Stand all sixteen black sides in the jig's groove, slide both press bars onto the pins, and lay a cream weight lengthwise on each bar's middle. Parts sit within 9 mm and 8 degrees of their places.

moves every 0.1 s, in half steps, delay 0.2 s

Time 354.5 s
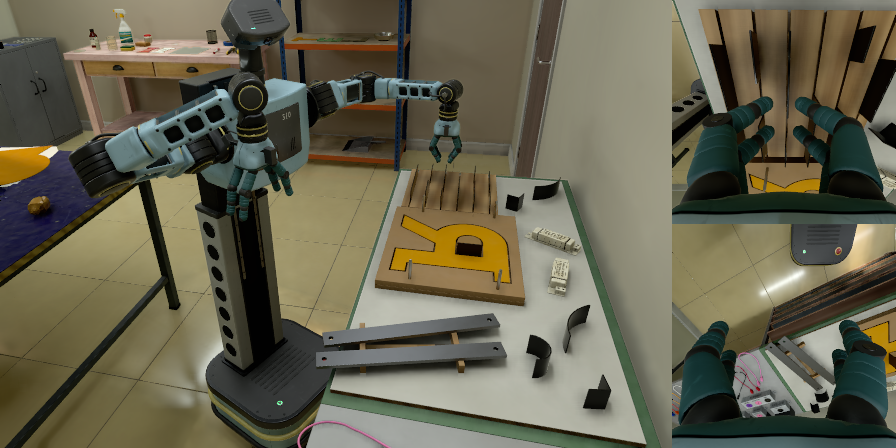C530 R464616478500600500563500578112t519434631i519566631m481566631r481434631e394589464 L593664641500600500597500475022t519519631i519481631m481481631r481519631e526613677

hold
L496498498
hold
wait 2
L496502506
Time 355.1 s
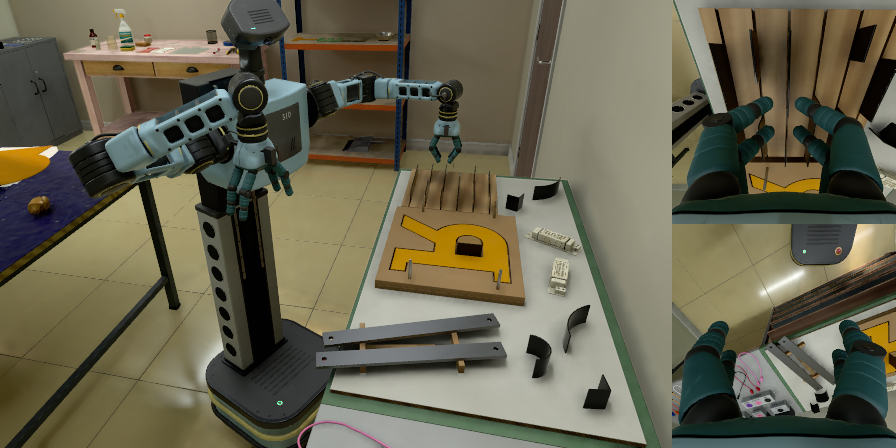C530 R464616478500600500563500578112t519434631i519566631m481566631r481434631e394589464 L593664640500600500597500475022t519519631i519481631m481481631r481519631e526613677

L491504514
L485510527
L480514543
L473524559
L469534571
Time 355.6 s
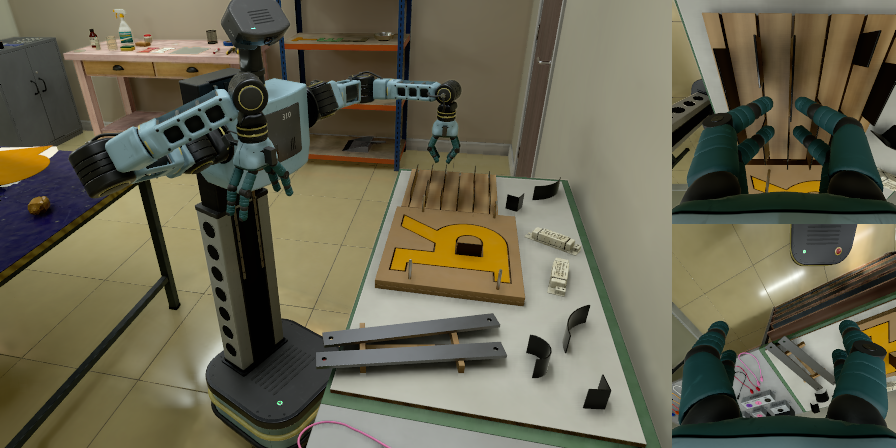C530 R464616478500600500563500578112t519434631i519566631m481566631r481434631e394589464 L591665644500600500597500475022t519519631i519481631m481481631r481519631e523614679

L469546567e451524518
L474554555
L482556535
L489552518t500496500i500504500m500504500r500496500
